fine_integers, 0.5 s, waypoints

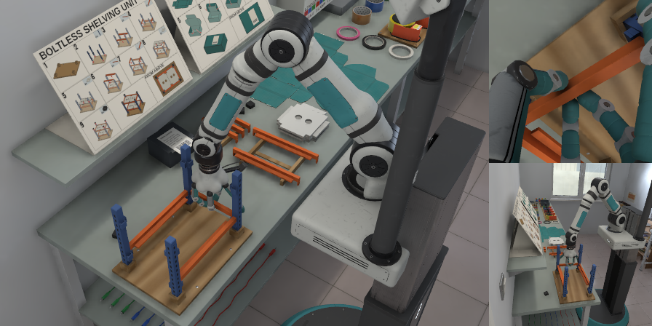R 480 129 97, 0 -2 -100, 1 100 -2, 16, tips 0 -18 145, 89 -29 145, 9 12 145, -9 12 145, -89 -29 145. Base. Camera -273 1051 1417, 41 -59 -70, -82 -57 1
47992,12854,9733,89,31406,-360,1560,0,-1757,14485,8879,-2870,14543,904,1199,14472,-865,1203,14460,-8905,-2919,14503,0,0,0

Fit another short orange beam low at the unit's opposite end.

47977,12875,10395,88,31405,-357,2304,0,-1906,14596,10976,-3561,13184,1133,1589,14634,-1165,1555,14599,-11039,-3550,13177,3,4,-1
